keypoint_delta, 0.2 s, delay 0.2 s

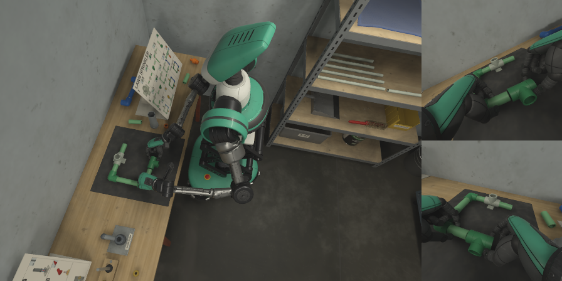R -218 1281 491, -11 87 -48, -97 1 23, 17, tips 15 25 124, 15 68 125, 6 45 63, -10 43 56, -22 42 51. L -239 1281 387, -15 93 33, 95 22 -20, 10, tips 15 -30 124, 15 -64 125, 6 -44 63, -10 -43 56, -22 -42 51. Base. Camera 1305, 6 90 42, 100 -7 0

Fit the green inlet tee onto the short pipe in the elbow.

R498499494485499503515499496t501512497i502487497m500500500r500500500l501499501 L500500500491497502509502498t501488497i502512497m500500500r500500500l500500500 B500500500
